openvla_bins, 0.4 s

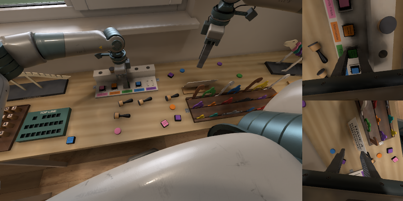R 233 -185 536, 1 52 85, -36 80 -49, 50. L -144 -98 666, 0 52 85, -15 -84 52, 31. Base. Camera 549, 0 -53 -85

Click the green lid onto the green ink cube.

128 128 128 128 128 128 100 128 128 128 128 128 128 99 128 128 128
